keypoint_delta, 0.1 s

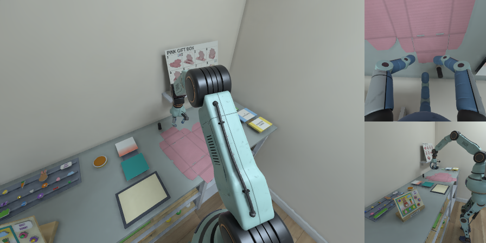R -31 610 647, -4 99 10, -100 -3 -9, 43, tips 0 -33 146, 24 14 146, -24 14 146. Base. Camera 769, 0 68 73, 100 0 0

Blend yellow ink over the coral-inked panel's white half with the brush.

R453526526499501500490498508t500502500i502502501m498502501 B500500500
